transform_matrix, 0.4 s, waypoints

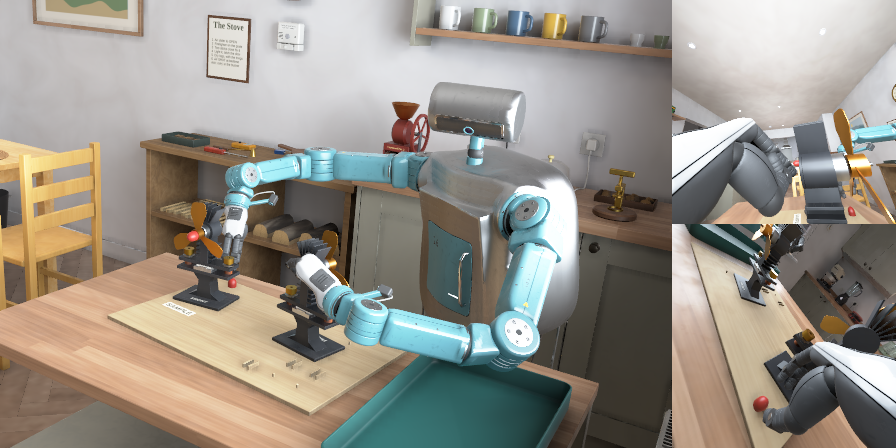R 624 -241 75, 2 1 -100, 50 87 2, 40, tips 15 19 124, 21 74 125, 4 75 126. L 598 136 186, 0 -93 -37, -57 31 -76, 0, tips 21 -43 80, 18 -44 123, 6 -43 74. Base. Camera 1107 1401 707, -40 -87 -29, -92 40 7
right matrix: -0.868 0.497 0.022 0.624 0.497 0.868 0.005 -0.241 -0.016 0.015 -1.000 0.075; gripper: 0.040; thumb: 0.015 0.019 0.124; index: 0.021 0.074 0.125; middle: 0.004 0.075 0.126
left matrix: -0.821 -0.571 -0.003 0.598 -0.210 0.307 -0.928 0.136 0.531 -0.761 -0.372 0.186; gripper: 0.000; thumb: 0.021 -0.043 0.080; index: 0.018 -0.044 0.123; middle: 0.006 -0.043 0.074
base: 0.000 0.000 0.000

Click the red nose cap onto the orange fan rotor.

right matrix: -0.868 0.497 0.003 0.627 0.497 0.868 -0.003 -0.238 -0.004 -0.002 -1.000 0.025; gripper: 0.041; index: 0.021 0.074 0.126
left matrix: -0.821 -0.571 -0.003 0.598 -0.210 0.307 -0.928 0.136 0.531 -0.762 -0.372 0.187; thumb: 0.021 -0.044 0.081; index: 0.017 -0.046 0.124
